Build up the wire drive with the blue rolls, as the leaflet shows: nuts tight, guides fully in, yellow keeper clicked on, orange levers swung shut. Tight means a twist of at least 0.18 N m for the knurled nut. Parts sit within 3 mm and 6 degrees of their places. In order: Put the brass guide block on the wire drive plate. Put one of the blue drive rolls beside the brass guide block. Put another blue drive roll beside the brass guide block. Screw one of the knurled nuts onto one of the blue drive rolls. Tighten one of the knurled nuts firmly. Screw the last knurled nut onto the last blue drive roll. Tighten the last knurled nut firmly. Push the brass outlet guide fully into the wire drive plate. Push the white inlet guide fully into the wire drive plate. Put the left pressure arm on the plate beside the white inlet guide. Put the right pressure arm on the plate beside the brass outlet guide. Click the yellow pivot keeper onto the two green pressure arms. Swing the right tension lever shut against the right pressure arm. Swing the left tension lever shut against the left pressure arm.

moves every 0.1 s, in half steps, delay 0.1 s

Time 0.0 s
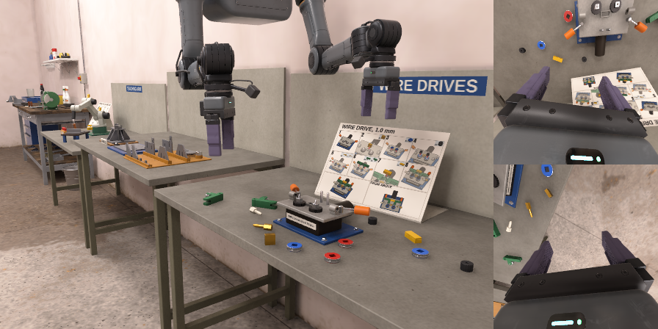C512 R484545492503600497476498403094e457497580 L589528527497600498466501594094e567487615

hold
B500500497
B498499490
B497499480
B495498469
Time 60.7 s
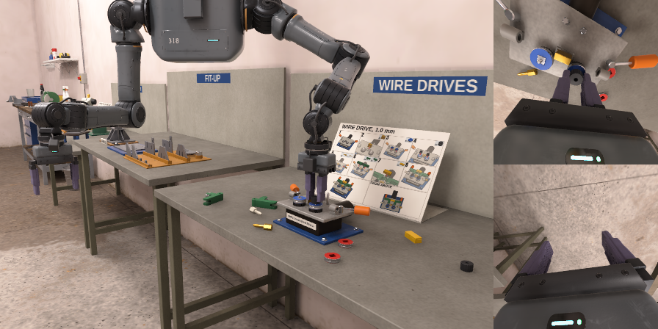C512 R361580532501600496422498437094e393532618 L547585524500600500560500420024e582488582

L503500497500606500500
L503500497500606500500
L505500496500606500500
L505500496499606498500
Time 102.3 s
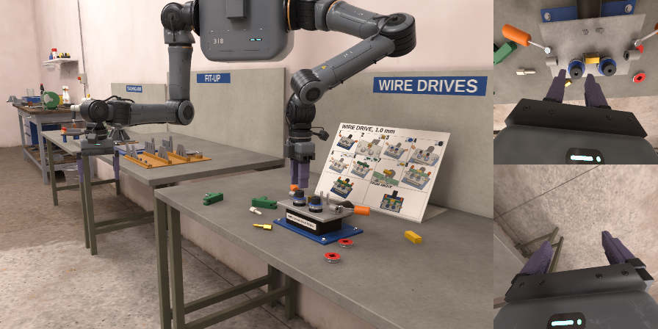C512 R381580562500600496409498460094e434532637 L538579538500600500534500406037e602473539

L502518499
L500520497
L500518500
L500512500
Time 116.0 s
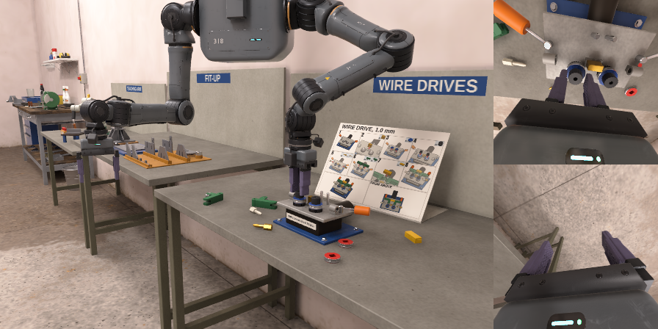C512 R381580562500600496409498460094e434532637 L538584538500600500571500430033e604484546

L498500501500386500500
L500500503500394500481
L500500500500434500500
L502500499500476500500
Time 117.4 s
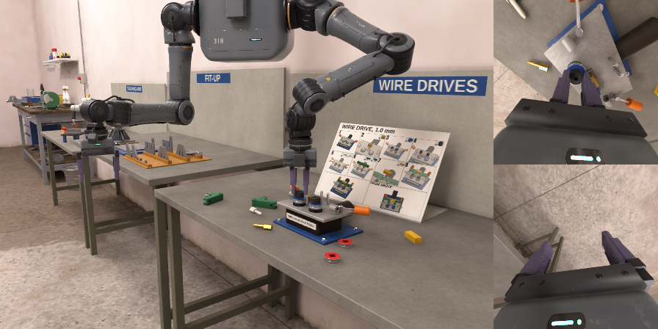C512 R381580562500600496409498460094e434532637 L538584538500600500592500461025e604484547

L500500500500612500500e496486488
L500500500500614500500
L500500500500614500500
L502500499500614500500
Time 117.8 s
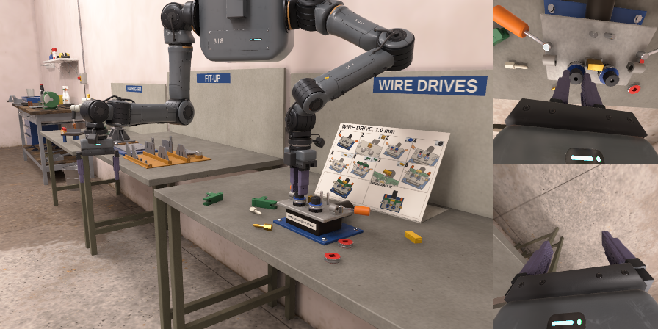C512 R381580562500600496409498460094e434532637 L537585538500600500529500404025e604482545

L502500499500612500500e495484486
L502500499500612500500
L500500497499614498500
L500500497499614498500
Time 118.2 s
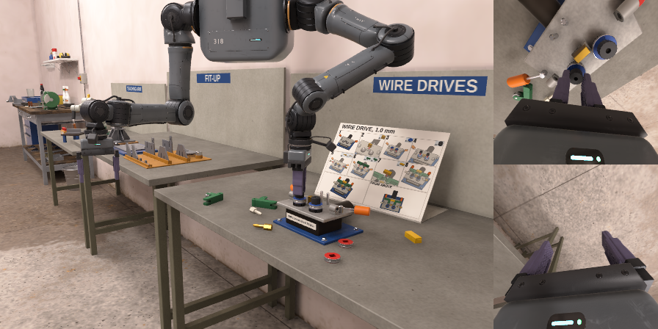C512 R381580562500600496409498460094e434532637 L537585538499600500446500416025e603479542

L502500496500614500500
L501500494500612500500e493484488
L499500496499612498500
L499500496497612500500
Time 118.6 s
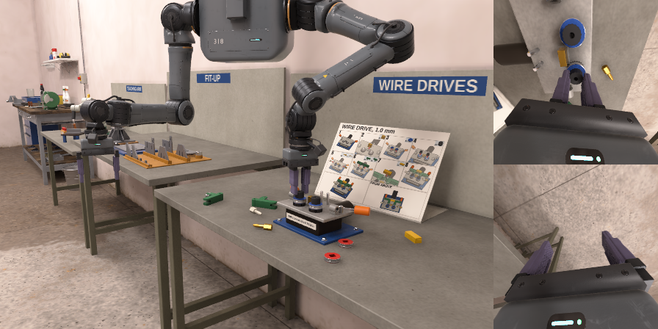C512 R382580562500600496409498460094e434532637 L538585539500600501401500487025e601476540

L498500494498614501500e490484487
L498500494500614500500
L496500495498614501500
L496500495498612501500
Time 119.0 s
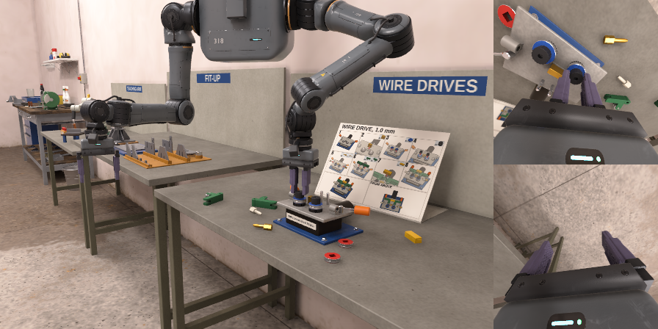C512 R382580562500600496409498460094e434532637 L538585539500600501426500568025e599473537

L496500495498612501500e489482486
L495500496498614501500
L495500496500614500500
L496500498500614500500
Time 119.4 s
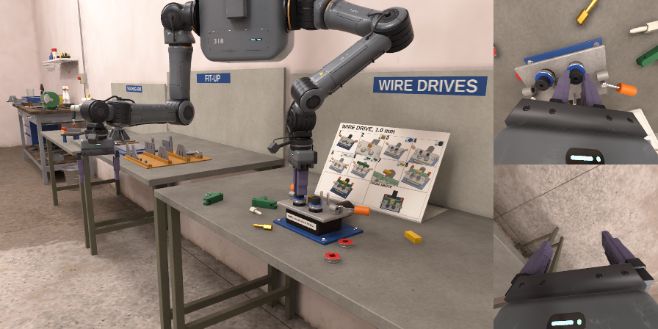C512 R382580562500600496409498460094e434532637 L538585538501600500504500600025e596469534

L496500498501612502500e483480485
L496500498501606502514
L497500500501568502508
L497500500500524500500
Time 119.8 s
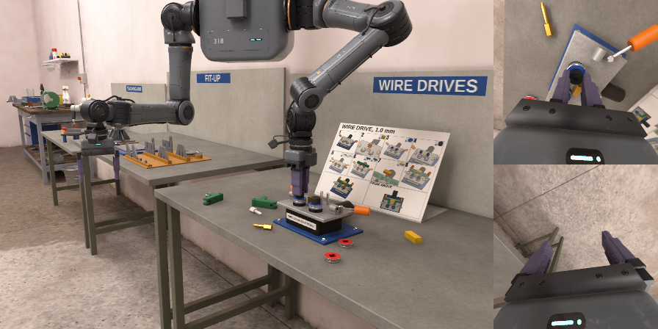C512 R382580562500600496409498460094e434532637 L538585538500600500574500567025e594466532

L497500500500504500500
hold
hold
hold
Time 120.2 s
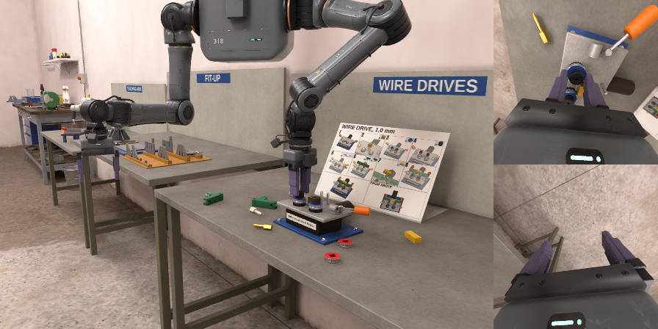C512 R381580562500600496409498460094e434532637 L538585538500600500578500563033e593466532

hold
hold
L500500500500452500500
L500500500500404500500
L501500502500388500500
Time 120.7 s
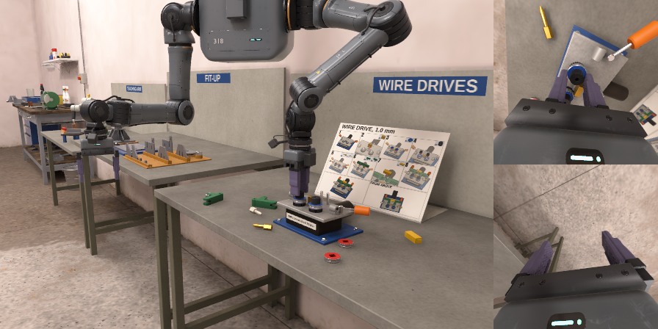C512 R381580562500600496409498460094e434532637 L538585538500600500550500586033e595467533

L498500501500388500500e511516511
L500500500500388500500
L500500500500386500500
L501500502500386500500
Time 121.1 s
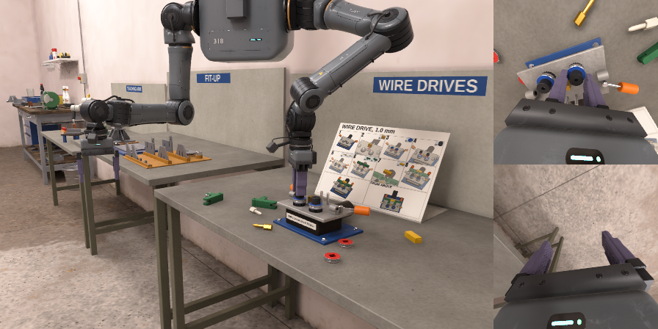C512 R381580562500600496409498460094e434532637 L538585538500600501466499594033e598471536

L500500500500386500500e507512509
L499500498500388500500
L499500498499388498500
L500502500499386498500
